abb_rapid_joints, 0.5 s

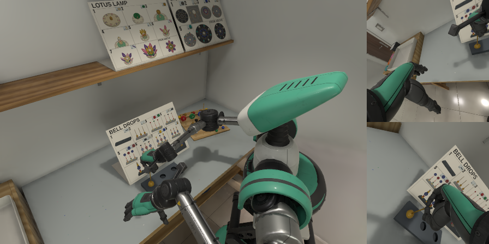R joints 86 11 -82 90 34 -102 87, 557 23 120, 8 -12 -99, 94 -31 11, 0, tips 18 37 106, 19 52 108, 7 44 68, -10 41 60, -21 40 54. L joints 51 98 -25 136 81 -71 45, 415 299 231, -1 0 -100, -100 0 1, 96, tips 15 12 123, 21 -106 124, 4 -106 125, -13 -107 122, -28 -104 102. Torso joints 221. Base. Camera 180 654 883, 26 -78 -56, -95 -31 0
T_ROB_R: MoveAbsJ [85.9,11.2,-81.6,90.3,33.8,-102.2,87.2], vmax, fine, tool0;
T_ROB_R: g_MoveTo 0.0;
T_ROB_R: Set_thumb [18.1,36.7,106.4];
T_ROB_R: Set_index [19.3,51.8,108.2];
T_ROB_R: Set_middle [6.5,44.0,67.6];
T_ROB_R: Set_ring [-10.3,41.1,59.9];
T_ROB_R: Set_little [-21.4,39.9,54.5];
T_ROB_L: MoveAbsJ [51.1,98.0,-25.3,136.1,81.2,-70.9,45.3], vmax, fine, tool0;
T_ROB_L: g_MoveTo 96.0;
T_ROB_L: Set_thumb [15.1,12.0,123.1];
T_ROB_L: Set_index [21.1,-105.7,124.2];
T_ROB_L: Set_middle [4.0,-106.2,125.3];
T_ROB_L: Set_ring [-12.5,-106.9,121.6];
T_ROB_L: Set_little [-28.1,-104.4,102.2];
Set_torso [220.6];
Set_base [0.0,0.0,0.0];

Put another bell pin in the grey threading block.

T_ROB_R: g_MoveTo 11.5;
T_ROB_R: Set_thumb [17.6,28.2,106.3];
T_ROB_R: Set_index [17.3,64.5,108.1];
T_ROB_R: Set_middle [6.5,44.0,72.3];
T_ROB_R: Set_ring [-10.3,40.1,64.6];
T_ROB_R: Set_little [-21.4,39.9,56.5];
